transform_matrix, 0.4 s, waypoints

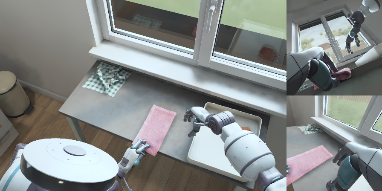R 683 -180 120, -17 29 -94, 87 50 -1, 66, tips 21 15 153, 30 101 154, 6 101 154. L 540 -6 5, 86 -26 -44, -46 0 -89, 19, tips 22 -37 154, 30 -74 155, 6 -78 155. Base. Camera -31 -322 1315, 53 29 -80, 42 -91 -4
right matrix: -0.467 0.867 -0.174 0.683 0.817 0.498 0.290 -0.180 0.338 -0.007 -0.941 0.120; gripper: 0.066; thumb: 0.021 0.015 0.153; index: 0.030 0.101 0.154; middle: 0.006 0.101 0.154
left matrix: -0.234 -0.455 0.859 0.540 -0.964 -0.005 -0.265 -0.006 0.124 -0.890 -0.438 0.005; gripper: 0.019; thumb: 0.022 -0.037 0.154; index: 0.030 -0.074 0.155; middle: 0.006 -0.078 0.155
base: 0.000 0.000 0.000

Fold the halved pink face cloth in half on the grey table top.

right matrix: -0.471 0.864 -0.178 0.683 0.816 0.503 0.284 -0.180 0.335 -0.011 -0.942 0.120
left matrix: -0.230 -0.470 0.852 0.539 -0.965 -0.002 -0.262 -0.007 0.125 -0.882 -0.453 0.007; gripper: 0.000; thumb: 0.022 -0.044 0.153; index: 0.030 -0.064 0.155; middle: 0.006 -0.069 0.154
base: 0.001 0.000 0.000
